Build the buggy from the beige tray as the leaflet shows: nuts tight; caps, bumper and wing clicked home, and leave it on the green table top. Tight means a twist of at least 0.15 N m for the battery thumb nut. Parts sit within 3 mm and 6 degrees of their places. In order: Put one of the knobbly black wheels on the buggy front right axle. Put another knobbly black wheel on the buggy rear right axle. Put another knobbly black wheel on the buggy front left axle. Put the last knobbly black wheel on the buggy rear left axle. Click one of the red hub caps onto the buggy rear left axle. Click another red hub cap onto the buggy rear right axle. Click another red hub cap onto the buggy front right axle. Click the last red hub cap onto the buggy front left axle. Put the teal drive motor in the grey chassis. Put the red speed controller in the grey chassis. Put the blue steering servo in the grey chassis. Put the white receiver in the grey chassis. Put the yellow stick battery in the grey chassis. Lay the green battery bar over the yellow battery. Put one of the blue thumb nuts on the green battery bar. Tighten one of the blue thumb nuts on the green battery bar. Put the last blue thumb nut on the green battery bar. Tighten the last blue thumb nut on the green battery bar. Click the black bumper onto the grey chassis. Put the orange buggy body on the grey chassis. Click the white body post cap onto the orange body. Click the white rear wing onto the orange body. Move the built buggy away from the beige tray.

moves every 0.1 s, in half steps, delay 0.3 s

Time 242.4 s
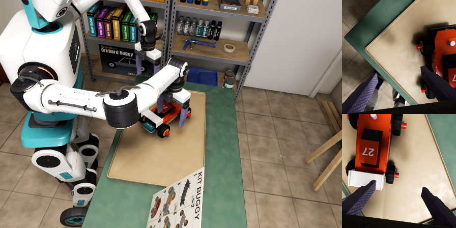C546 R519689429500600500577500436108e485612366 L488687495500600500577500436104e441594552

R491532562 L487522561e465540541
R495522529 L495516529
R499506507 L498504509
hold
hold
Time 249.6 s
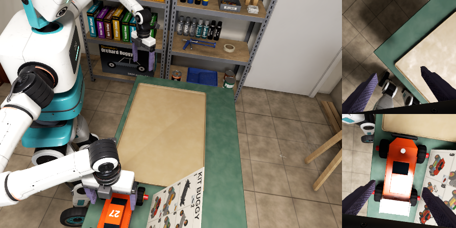C546 R477685326500600500599500489112e406635307 L482690520500600500577500437104e427603567

hold
hold
hold
hold
hold
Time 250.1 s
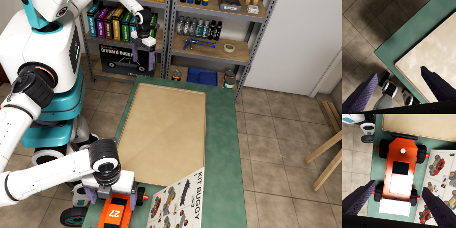C546 R477685326500600500599500489112e406635307 L482690520500600500577500437104e427603567

done
